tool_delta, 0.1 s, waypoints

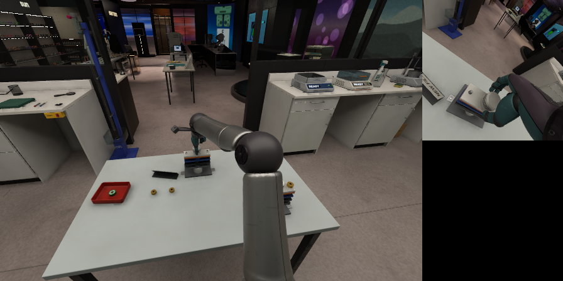R -76 510 707, 0 100 0, -14 0 99, 48, tips 15 16 124, 23 78 125, 6 79 125, -10 42 58, -22 41 52. Base. Camera 672, 0 54 84, 100 0 0

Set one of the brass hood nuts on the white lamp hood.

R500500500500500500502t500499500i500501500m500501500r500499506l500499503 B500500500
